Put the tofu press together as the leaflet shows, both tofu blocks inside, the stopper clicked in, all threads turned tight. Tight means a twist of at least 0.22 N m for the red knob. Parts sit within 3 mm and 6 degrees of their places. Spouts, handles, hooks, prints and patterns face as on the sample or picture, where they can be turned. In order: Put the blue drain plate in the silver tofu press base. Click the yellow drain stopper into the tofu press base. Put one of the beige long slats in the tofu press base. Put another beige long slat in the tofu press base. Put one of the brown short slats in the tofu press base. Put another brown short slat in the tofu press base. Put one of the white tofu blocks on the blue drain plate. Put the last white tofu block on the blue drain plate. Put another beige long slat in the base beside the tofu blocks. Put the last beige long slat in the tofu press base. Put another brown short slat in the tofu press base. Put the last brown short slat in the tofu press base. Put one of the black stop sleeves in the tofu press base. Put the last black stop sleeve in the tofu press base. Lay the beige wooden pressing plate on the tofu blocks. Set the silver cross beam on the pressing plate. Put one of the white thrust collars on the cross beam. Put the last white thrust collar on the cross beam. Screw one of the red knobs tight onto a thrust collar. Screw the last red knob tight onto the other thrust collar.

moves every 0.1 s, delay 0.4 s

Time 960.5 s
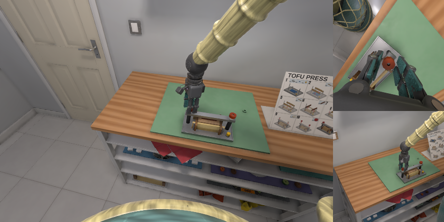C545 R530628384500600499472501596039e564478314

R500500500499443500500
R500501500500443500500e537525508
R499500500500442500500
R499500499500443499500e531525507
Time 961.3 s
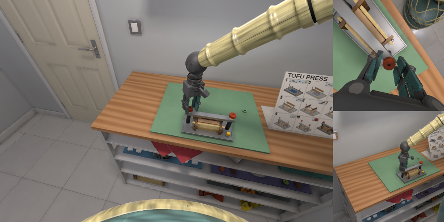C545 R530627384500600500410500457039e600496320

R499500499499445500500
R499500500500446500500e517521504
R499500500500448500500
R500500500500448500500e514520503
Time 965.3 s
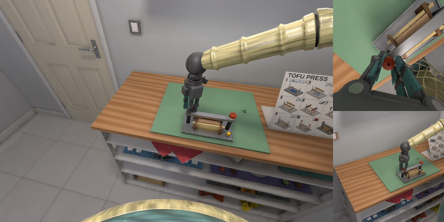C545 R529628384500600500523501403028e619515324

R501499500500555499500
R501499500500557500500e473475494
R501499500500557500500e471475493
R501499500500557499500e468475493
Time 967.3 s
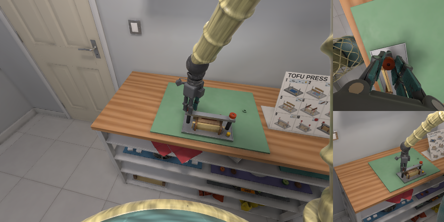C545 R530628384499600500576501565028e546475311

hold
R500498500501500500500
hold
hold
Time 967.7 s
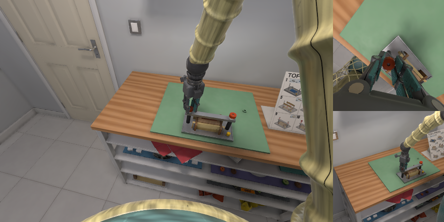C545 R530628384499600500596501527028e532476309

R500498500500499500512
hold
hold
hold
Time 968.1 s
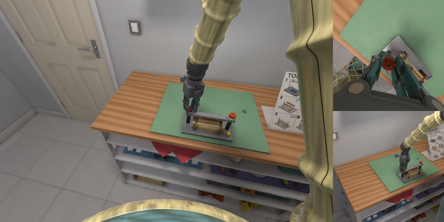C545 R530628384499600500596501527028e530476309

R499501500500499499500
R499500500500487499500
R500500499500472500500
R501500499500458500500
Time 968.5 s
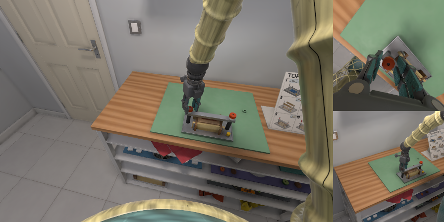C545 R530628384499600500596501528040e531476309

R501500500499447500500e543500508
R500500500499443500500
R500500500500442500500e548505509
R500500500500443500500
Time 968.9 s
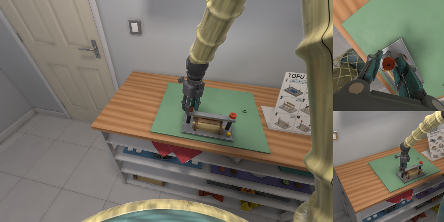C545 R530628384500600500584500554040e535475309

R500500500500443500500e546510508
R500500500500442499500e547513509
R500500500500442500500
R500500500500442500500
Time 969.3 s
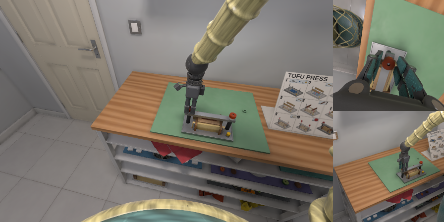C545 R530628384500600500514500599040e553476312

R500500499500443500500e543520509
R499500500499443499500
R500500500499442499500e541524509
R500501500500442500500
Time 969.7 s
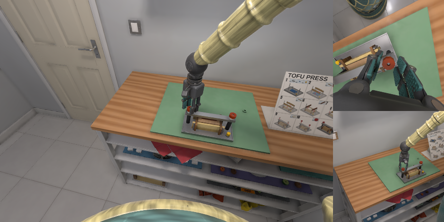C545 R530628384500600500432500574040e573481316

R500500500500442500500e537526507
R499500499500443500500
R499500500499444500500e529525506
R499500500499445500500
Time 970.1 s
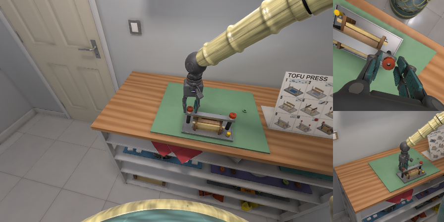C545 R530628384501600500400501496040e591490319

R500500500500445500500e524524505
R500500499500445500500
R500501499500446500500e519522504
R499500500500447500500
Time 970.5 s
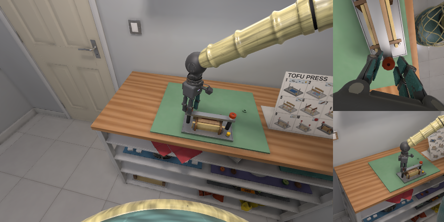C545 R530628384501600500438500422040e606501322

R499500500500447500500e516522504
R499500500500448500500
R500501499500447500500e513519503
R500500499500449500500
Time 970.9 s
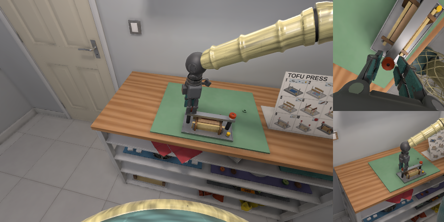C545 R530628384500600500515500401040e615511323

R500500500500458500500e508514502
R499500500500470499500
R499500500500484500500
R499499500500495500500
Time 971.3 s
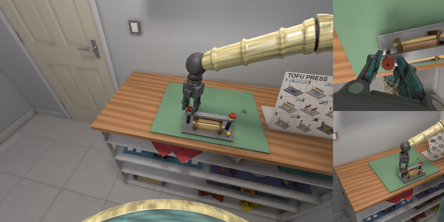C545 R530628384499600501581501442040e621519324

hold
R500500500
R500500500500500500484
hold
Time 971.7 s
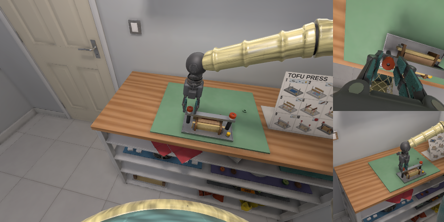C545 R530628384499600500597501476040e624523325

hold
hold
R500500499500504500500
R500501499500515500500e498498500
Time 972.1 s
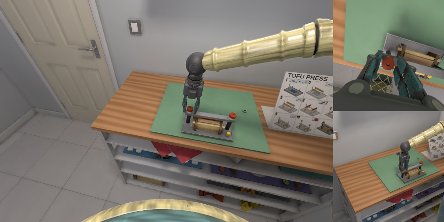C545 R530628384500600500597500476035e624523325

R500502500500529500500
R500502500500541500500e492489499
R499502500500549500500
R500502500500552500500e489484498
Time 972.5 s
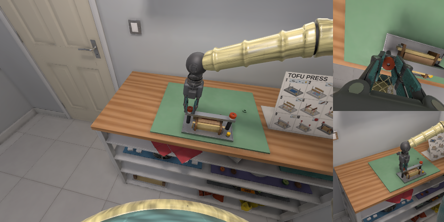C545 R530628384500600501596501471028e623523325

R500502500500553500500
R500502500501554500500e486482497
R500502500501555500500
R500502500501555500500e482480497
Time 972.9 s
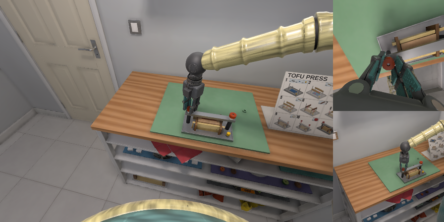C545 R530628384500600500560500420028e620518325

R500502500501555500500
R500502500500555500500
R500502500500555500500e474476495
R500502500500555500500e473478495
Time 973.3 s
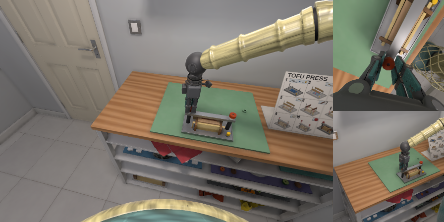C545 R530628384500600500483500401028e614510323

R500502500500555500500e471477495
R500502500500555500500e468477495
R500502500500555500500e465477494
R500501500500556500500e463478493
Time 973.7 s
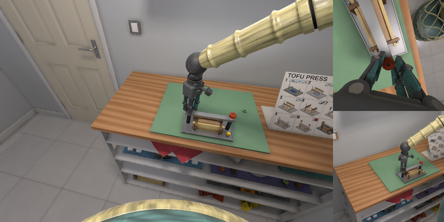C544 R530628384500600500416500445028e605500322

R500501500500555500500
R500501500500547500500e465483494
R500501500500538499500
R500501500500529499500e477491497
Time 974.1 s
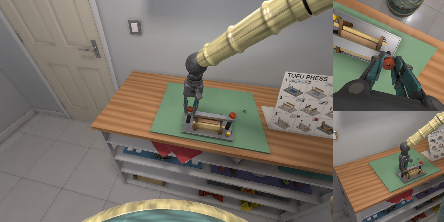C545 R530628384500600500403500525028e592490319

R500501500500521499500
R500501500500512500500
R500501500500506500500
hold
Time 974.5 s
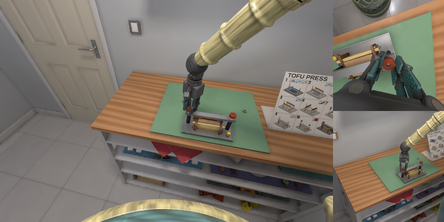C545 R530628384500600500437500577027e577483317

hold
R500501500500517500500
R500501500500530500500
R500500500500523499500
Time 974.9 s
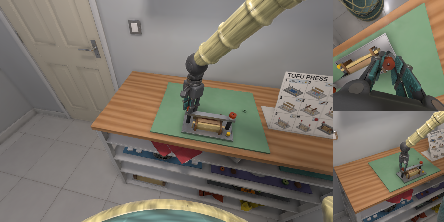C545 R530628384500600500448500585027e574481316

R500500500500510499500
hold
hold
R500500500500503500533
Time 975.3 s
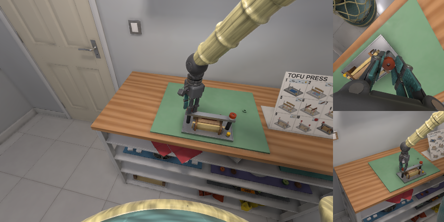C545 R530628384500600500470500595028e569480315

hold
hold
hold
hold
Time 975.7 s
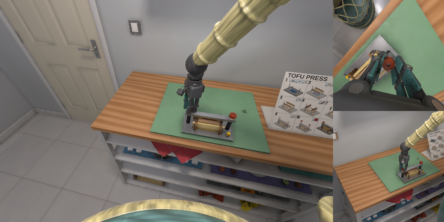C545 R530628384500600500473500596028e566479315

hold
R500496500
R500489500
R499478500e509492489
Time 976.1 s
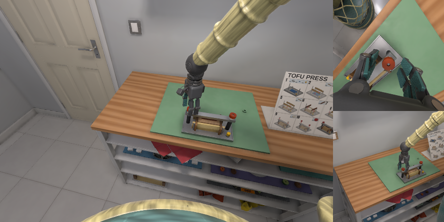C545 R530628384500600500475500597061e566479315

R499467499
R500463499
R500466500
R499475500
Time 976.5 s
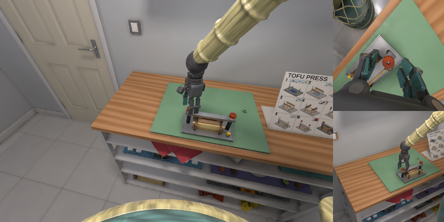C545 R530625384500600500475500597061e566478313

R499484500
R500492500e506499497
Re505501499
hold
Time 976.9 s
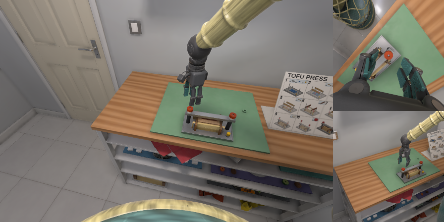C545 R530610384500600500475500597061e570472306

hold
R499499500
hold
hold
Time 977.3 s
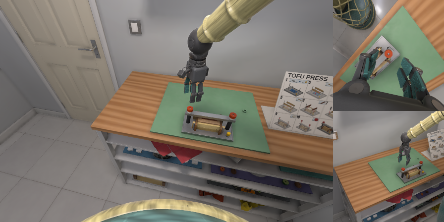C545 R530607384500600500475500597061e571471303

hold
hold
hold
hold
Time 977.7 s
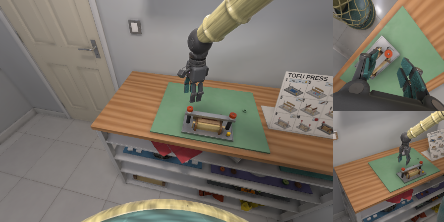C545 R530607384500600500475500597061e571471303

hold
hold
hold
hold
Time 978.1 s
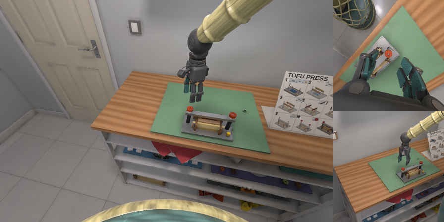C545 R530607384500600500475500597061e571471303

hold
hold
hold
hold
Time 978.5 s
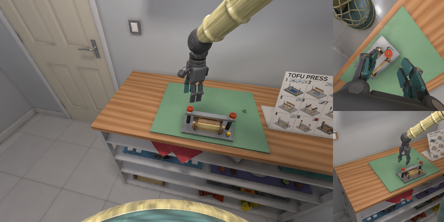C545 R530607384500600500475500597061e571471303

done
